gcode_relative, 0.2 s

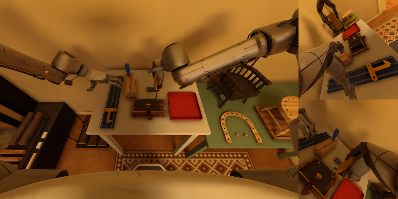R 567 -43 236, 0 0 -100, 97 26 0, 36, tips 14 23 134, 25 75 135, 7 75 135, -11 75 132. L 558 254 152, 0 0 -100, -17 98 0, 104, tips 6 38 115, 25 -142 112, 7 -143 112, -11 -143 108. Base. Head 0 55. Camera 129 1 680, 57 0 -82, 0 -100 0

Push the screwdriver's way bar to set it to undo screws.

T1 G91 G1 X-0.3 Y-6.1 Z-2.7 A0.0 B0.0 C0.0 S21.3
